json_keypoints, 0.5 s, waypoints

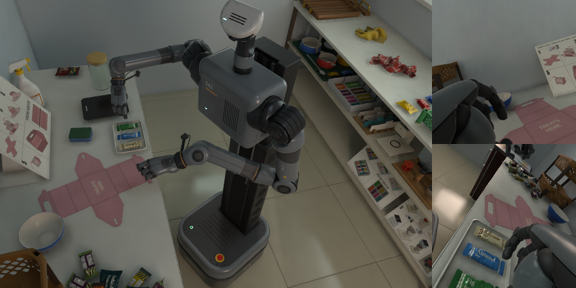R 249 -500 96, -1 0 -100, 61 80 0, 27, tips 17 15 109, 26 74 109, 6 44 75, -13 41 66. L 390 -104 163, 31 -47 -82, -89 15 -42, 15, tips 17 -24 108, 26 -67 109, 6 -44 75, -13 -41 67. Base. Camera 801 630 1209, -50 -47 -73, -74 67 7
{"right": {"points": [249.8, -499.8, 215.9, 234.8, -518.7, 96.0, 263.6, -481.0, 95.9], "thumb": [17.3, 15.2, 109.0], "index": [26.5, 74.4, 108.7], "middle": [5.6, 43.9, 74.7], "ring": [-13.1, 40.6, 66.3]}, "left": {"points": [353.2, -46.6, 261.6, 375.0, -100.9, 155.4, 406.0, -106.1, 170.1], "thumb": [17.4, -24.0, 108.0], "index": [25.8, -66.7, 109.0], "middle": [5.6, -43.7, 74.8], "ring": [-13.1, -40.5, 67.0]}, "base": [0.0, 0.0, 0.000]}

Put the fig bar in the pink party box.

{"right": {"points": [249.6, -499.4, 188.7, 235.0, -518.1, 68.8, 263.1, -481.2, 68.5], "thumb": [17.4, 16.7, 107.6], "index": [26.6, 74.6, 108.7], "middle": [5.6, 43.9, 75.5], "ring": [-13.0, 40.6, 67.1]}, "left": {"points": [353.8, -41.2, 246.2, 376.6, -95.6, 140.4, 405.5, -100.5, 154.1], "thumb": [17.4, -26.0, 107.3], "index": [25.7, -66.1, 108.7], "middle": [5.6, -43.7, 75.4], "ring": [-12.9, -40.1, 67.1]}}
